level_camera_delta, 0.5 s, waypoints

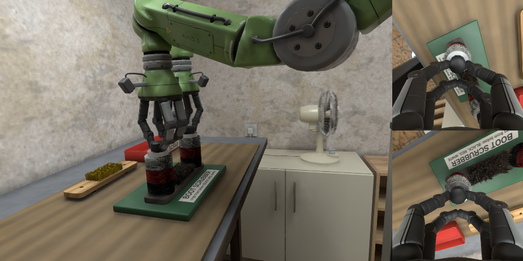R -40 122 723, 0 100 0, -67 0 -74, 21, tips 19 -17 146, 18 19 146, -18 5 141, -18 -5 141. L -75 122 554, 0 100 0, -72 0 70, 21, tips 19 18 146, 18 -19 146, -18 -5 141, -18 5 141. Base. Camera 267, -1 18 98, 100 6 0

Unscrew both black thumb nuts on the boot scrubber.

R497498480500370500485t500526487i500462480m500478487r500522487 L483498503500378500485t500474487i500537479m500520488r500480488 B500500500
